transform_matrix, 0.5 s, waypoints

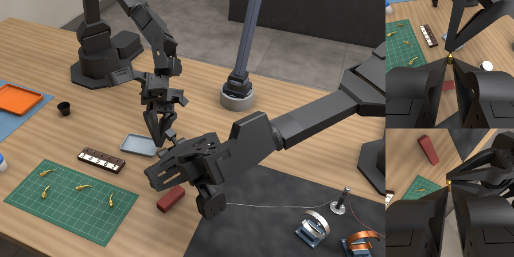R 378 -30 154, 65 27 -71, 35 71 60, 5. L 386 -6 133, -37 -70 -62, -90 43 5, 8. Camera 766 260 651, -64 -34 -69, -47 88 0
right matrix: -0.668 0.355 0.654 0.378 0.646 0.714 0.272 -0.030 -0.370 0.604 -0.706 0.154; gripper: 0.005
left matrix: -0.228 -0.902 -0.366 0.386 -0.577 0.428 -0.695 -0.006 0.784 0.053 -0.618 0.133; gripper: 0.008

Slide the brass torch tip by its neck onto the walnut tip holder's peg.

right matrix: -0.663 0.359 0.656 0.378 0.648 0.714 0.264 -0.031 -0.374 0.601 -0.707 0.154; gripper: 0.000
left matrix: -0.237 -0.900 -0.366 0.386 -0.582 0.433 -0.688 -0.006 0.778 0.049 -0.627 0.133; gripper: 0.026
